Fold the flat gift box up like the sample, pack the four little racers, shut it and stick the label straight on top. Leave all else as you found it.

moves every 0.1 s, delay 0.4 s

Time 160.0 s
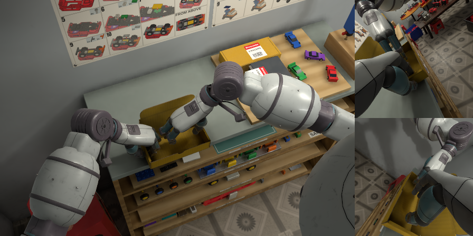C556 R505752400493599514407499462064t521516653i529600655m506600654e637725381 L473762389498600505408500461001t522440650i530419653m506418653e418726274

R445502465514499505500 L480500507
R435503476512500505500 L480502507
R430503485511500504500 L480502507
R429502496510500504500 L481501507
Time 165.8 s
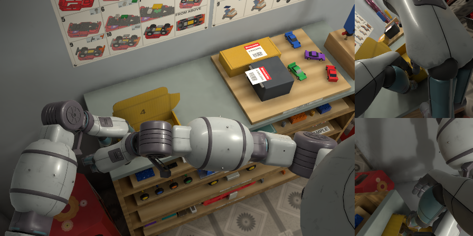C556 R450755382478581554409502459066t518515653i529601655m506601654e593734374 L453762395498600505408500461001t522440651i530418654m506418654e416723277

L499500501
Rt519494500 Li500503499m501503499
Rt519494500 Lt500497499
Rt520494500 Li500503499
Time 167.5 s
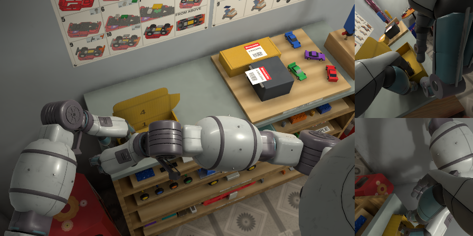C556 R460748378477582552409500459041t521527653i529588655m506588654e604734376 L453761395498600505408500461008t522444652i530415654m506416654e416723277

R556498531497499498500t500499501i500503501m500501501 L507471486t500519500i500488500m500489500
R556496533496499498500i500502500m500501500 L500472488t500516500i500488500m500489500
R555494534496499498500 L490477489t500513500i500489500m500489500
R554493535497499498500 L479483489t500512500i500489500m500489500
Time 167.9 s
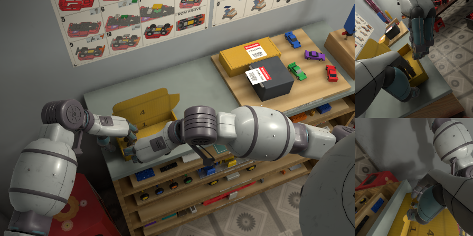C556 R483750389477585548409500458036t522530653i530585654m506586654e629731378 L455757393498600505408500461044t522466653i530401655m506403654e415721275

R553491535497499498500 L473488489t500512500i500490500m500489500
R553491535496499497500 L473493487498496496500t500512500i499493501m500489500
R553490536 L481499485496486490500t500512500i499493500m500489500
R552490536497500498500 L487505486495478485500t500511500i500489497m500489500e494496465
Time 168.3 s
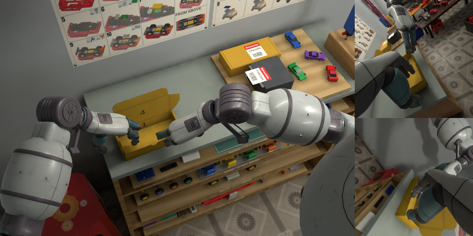C556 R506748402478587544410500456038t521529653i530587655m506587654e650722379 L453746388497600505408500461078t522486653i530386655m506389654e411716271

R552489535497499498500 L490508491494475483500t500508500i500491496m500492499
R552488535496499498500e530477495 L490510497494475483500t500505500i500495498m500497500
R553489535496499498500 L492513503494475483500t500502500i500498499
R553490535497499498500 L493514506494474483500i500498499m500502500
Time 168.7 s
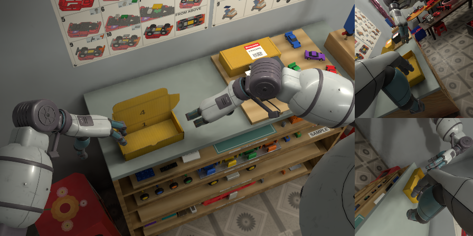C556 R526744415480589540411500455038t521529654i530588655m506588654e663715378 L445744383504600503412505453103t522499653i530375655m506376655e409713265

R553491535497499498500 L495514508494474483500i500498500m500502500
R553491535497500497500 L497514509494475483500i500498499m500503500
R552492535497500497500 L499514509495475483500i500499500m500503500
R552494535497499498500e512485498 L502514509495474483500i500501501m500503500
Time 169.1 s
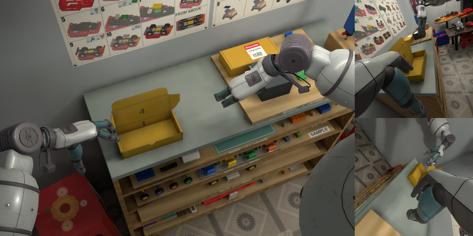C556 R550739431481592535411500453038t521529654i530588655m506588654e679705374 L442748382531595500442519421116t521508653i530372654m506370655e409715251

R553497535497499498500e509486500 L505513507495474483500i500502501m500503500
R554500535497499498500e505489501 L507512507495475483500i500503501m500503500
R552505535497499498500e500493503 L509512506494475484500i500503500
R550511536497500497500e495495506 L510513507494474484500
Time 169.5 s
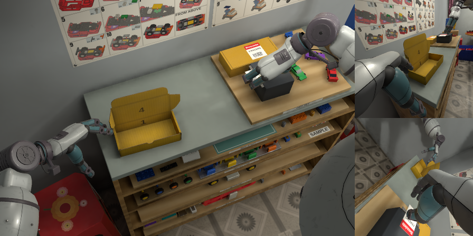C556 R570735444483593532412500453038t521529654i530588655m506588654e683700373 L441752385550586506474522406115t521507653i530371653m506373654e412719246

R546519536497500497500e490498509 L511513508494474483500i500502500
R538523532497499497500e487500510 L509510507496479486500
R527525525 L506505504498489493500
R515520517499500498500
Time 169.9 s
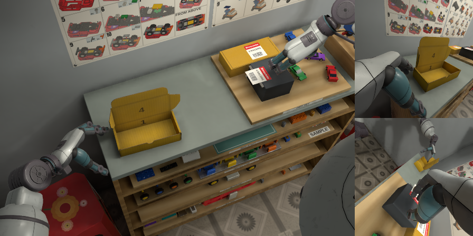C556 R594736461484595526413499451038t521529654i530588655m506588654e685696374 L444757389566571523520513403111t521507653i529375655m506376654e415722237

R505511508
hold
hold
R500500499
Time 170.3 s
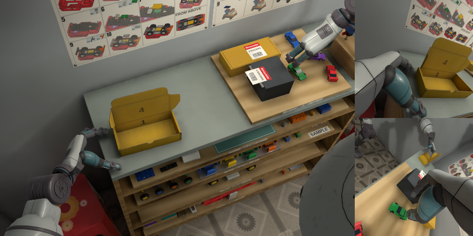C556 R608743472485596523413499450038t521529654i530588655m506588654e681696377 L447760392570562536544503410111t522508653i529376655m506376654e417724234

hold
R500502500 L500500501
R498511499500499500500 L499501505500502499500
R496522497 L499501511501504498500e500503514
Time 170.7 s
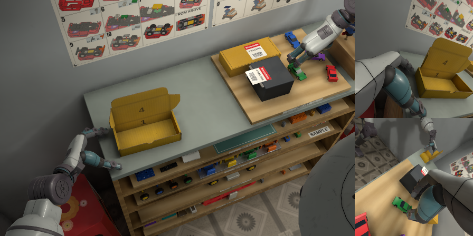C556 R610746474487596523413500450038t521529654i530588655m506588654e680696378 L448760392570562536544503410111t522508653i529376655m506376654e417724234

R496526497500499500500 L498502514501505498500
R498522499 L498501515501505498500
R500518500 L502501512501504498500
R499521500 L506500510501503498500
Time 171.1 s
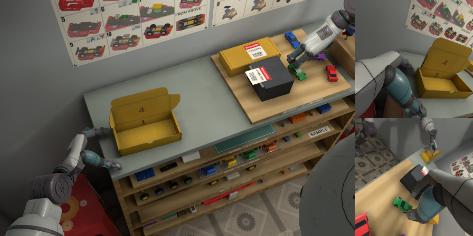C556 R609747474487596523414500450038t521529654i530588655m506588654e679697378 L447760393570562536543503410111t522508653i529376655m506376654e417725235

R497516500 L509501507
L511501505500500499500
L512501504501500498500
L512501504501500498500
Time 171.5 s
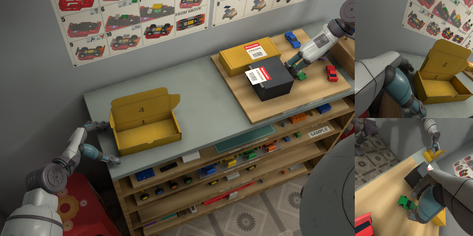C556 R609757473485596522414498449038t521529654i530588655m505587654e678702377 L448760399575558531536504407111t522508653i529376655m506376654e419729244

Rm500502501 L508501503
hold
Rm500503501
hold
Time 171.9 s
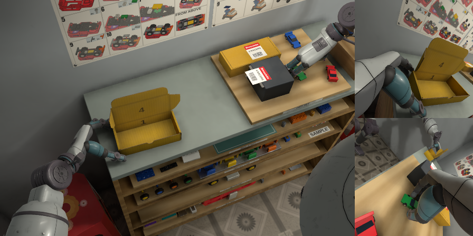C556 R609759473485596522414498449037t521529654i530587654m506586654e678702377 L452760401576557531535504406111t522508653i529376655m506376654e420731245

Rt500503500i500500501m500499500 Lt500499500i500501500m500502500
Rt500506500i500496501m500494500 Lt500495500i500504500m500505500
Rt500509500i500493500m500491500 Lt500492500i500507500m500508500
Ri500490500m500494500 Lt500490500i500509500m500510500
Rt500505500i500493500m500494500 Lt500496500i500504500m500505500
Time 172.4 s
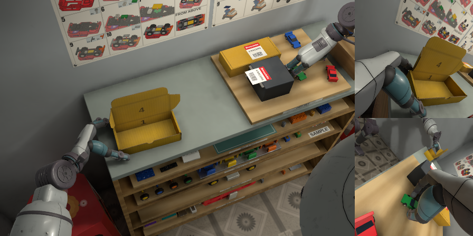C556 R609759473485596522414498449037t521529654i530587654m506587655e678702377 L454760401577556531535504407111t522508653i529376655m506376654e420731246

Rt500503499i500498499m500498499 Lt500496500i501504500m500504500
Rt500509497i500495498m500497498 Lt500498500i501500500m500501500
Rt501515496i500492497m500496498 Lt500492500i500504500m500503500
R502504501t501515496i500490497m500495498 Lt500486501i500507501m500504500
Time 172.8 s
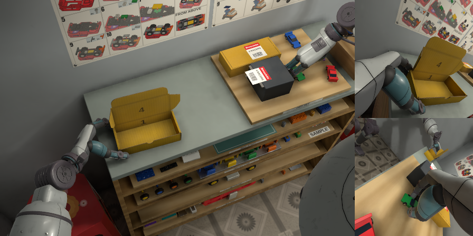C556 R608758472485596522414499449025t522535654i530582656m506580655e677702377 L454760401577556531535504407093t522499653i529385655m506385654e420731245

Ri500489497m501494498 Lt500486501i500508501m500505500
Lt500485501i500509501m500507500
Lt500486500
R502503501m500494498
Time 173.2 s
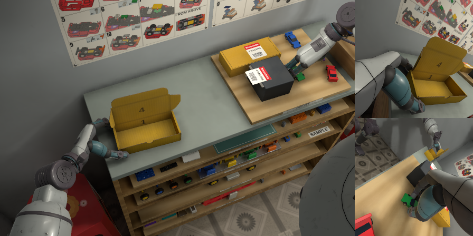C556 R608759473486596522414499449024t522537653i530582655m505579655e677702377 L454760401577556531535504407091t522497653i530386655m506386654e420731245

R502495501
R502485501
R501470500500500499500t501512497i500491498m500496499e506486503
R500462499t501510498i499493499e506483504
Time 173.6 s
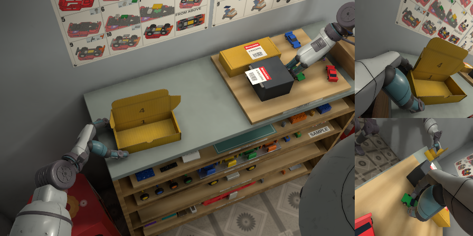C556 R608759473486596522414499449023t522537653i530582655m506579655e678702377 L454760401577556531535503407088t522496654i530388655m506387654e420731246

R499470500
Ri499493498
R500500500 Lt501487500i499507500
hold
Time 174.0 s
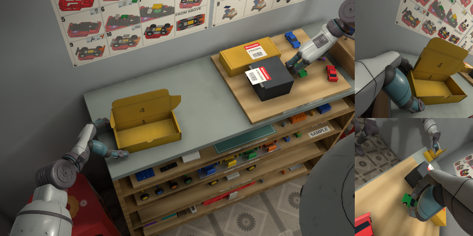C556 R609751473487597522414500449023t522537653i530581655m506578655e680697377 L454760401577556531535503407088t522496653i530388655m506387654e420731246

R499499499 Lm500505500
R487490492 Lt500488501i500506501
R473480484500502500500 Lt500489501i500505501m500504500
R459476477 L500500500t500490501
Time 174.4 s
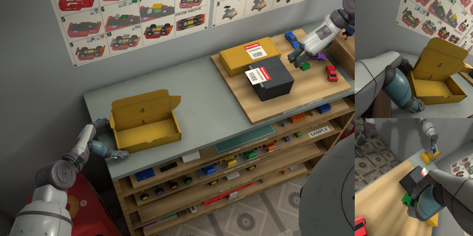C556 R608745473487597522414500449023t522536654i529581655m506578655e680696378 L454760401577556531535503407088t522496653i530388655m506387654e420731245

R451479473500503500500t501511497i500492498e500499500 Lt500488500i500506500
R444485472500503500500i500493498m500497499e496501503 Lt500486500i500508500m500505500
R443491472500503501500e492504505 Lt500485500m500506500
R442498472500502501500t501513497i500491498e487509506
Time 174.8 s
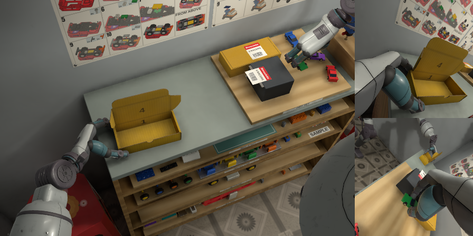C556 R603741470487597522413500450023t522536654i529581655m506578655e681696377 L454760401577556531535504407089t522496654i530388655m506387655e420731245

R443501472500502501500t501514496m500496498e484510506 Lt500487500i499506500
R443505471499503501500t501512497e481511507
R444508470499503501500t501514496i500490497e480512507 Lt500489501m500505500
R444509470500503501500e478513507 Lt500490501i500505501m500504500
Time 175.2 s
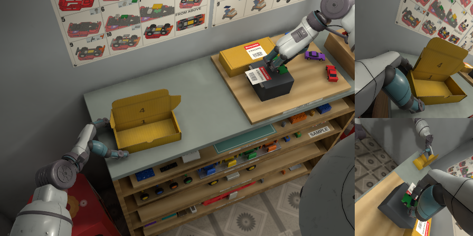C556 R581735458489597523411501454023t522536653i530581655m506578655e679697378 L454760401577556531535503407088t522496653i530388655m506387655e420732246

R445510469e477513507 Lt500491501i500504501
R445511469500502501500
R445512469500503501500 Lt500486500i500507500m501505499
R445512469500503500500 Lt500485500i500508500
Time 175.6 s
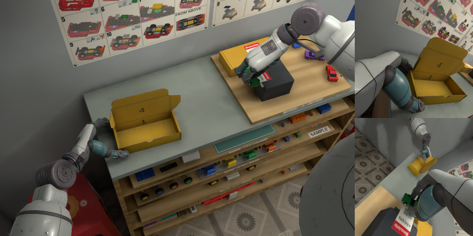C556 R558736446489597523410500457023t522537653i530581655m505578654e672701381 L454760401577556531535503407088t522496653i529388655m506387655e420731246

R446512469500503500500 Lm500506500
R445512470500503501500
R444512472500503501500e461513507 Lt500487500i500507500m500505500
R442512475500503501500e457511507 Lt500488501i500506501
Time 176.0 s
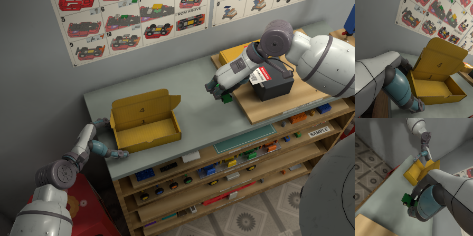C556 R532742431490597524408500461023t522536653i530581655m505578654e657708385 L454760401577556531535504407088t522496654i529388655m506387654e420731246

R442511479501503500500
R444510484501503500500 Lt500490501i500505501
R450509489500503501500 Lt500488500i500506500
R469515495 Lt500485500i500508500m500506500
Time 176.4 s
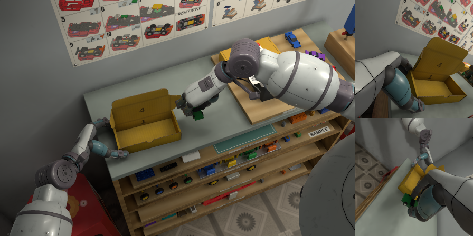C556 R509747418492597524406500466023t522536653i530581655m505578654e640714388 L454760401577556531535503407088t522496653i530388655m506387654e420731246

R489521499
R501521501
R502517501t501512497i499492498m501496499 Lt500486500i499507501
R500515501t501510497i499493498m501497499
